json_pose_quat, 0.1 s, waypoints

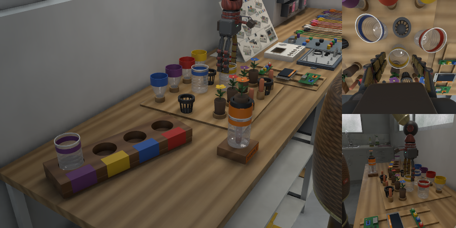R 656 -28 112, 0 1 -100, 36 -93 0, 82. Base. Camera -304 927 614, 72 -51 -47, -59 -81 -3
{"arm": {"position": [0.656, -0.028, 0.112], "rotation": [0.002, -0.983, -0.185, -0.002], "gripper": 0.082}, "base": [0.000, 0.000, 0.000]}

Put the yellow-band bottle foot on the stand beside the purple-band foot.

{"arm": {"position": [0.656, -0.028, 0.105], "rotation": [-0.001, -0.983, -0.184, -0.004]}, "base": [0.000, 0.001, 0.000]}
